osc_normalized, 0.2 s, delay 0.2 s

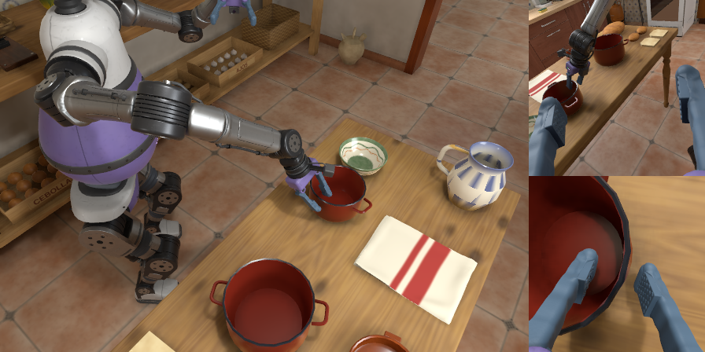R 638 -397 85, 49 -16 -86, -69 -66 -27, 36. L 453 61 377, -10 -97 -21, -99 9 5, 100. Camera 412 -1015 868, 8 67 -73, 99 -12 0

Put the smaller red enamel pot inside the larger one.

[0.000, 0.000, 0.000, 0.000, 0.000, 0.000, 0.99, 0.000, 0.000, 0.000, 0.000, 0.000, 0.000, -1.00]
